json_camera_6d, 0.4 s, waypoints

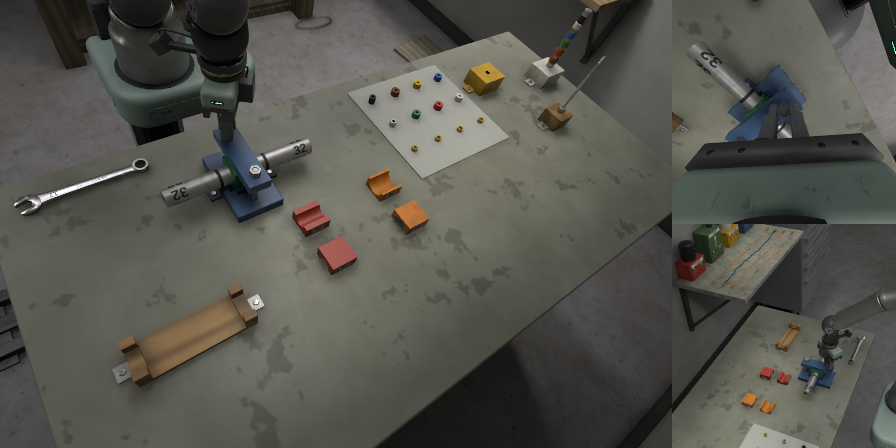R -186 -164 705, -16 53 83, 2 -84 54, 16. Camera 631, 17 -53 -83
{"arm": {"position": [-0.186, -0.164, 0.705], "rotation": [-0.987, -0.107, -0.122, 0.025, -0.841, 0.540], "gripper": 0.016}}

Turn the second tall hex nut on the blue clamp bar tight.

{"arm": {"position": [-0.186, -0.164, 0.706], "rotation": [-0.971, -0.237, -0.036, 0.178, -0.814, 0.553], "gripper": 0.009}}
